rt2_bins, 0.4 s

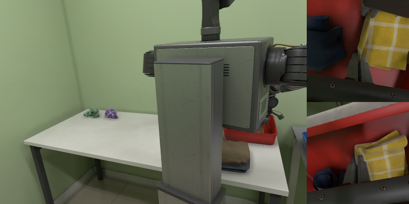R 643 -56 30, 6 19 -98, -97 -22 -10, 3. L 621 37 28, 14 -16 -98, -97 -22 -10, 3. Base. Camera -660 -307 636, 74 60 -30, 61 -79 -8

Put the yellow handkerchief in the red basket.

0 130 129 131 130 124 128 199 130 129 130 128 124 128 200 128 128 128
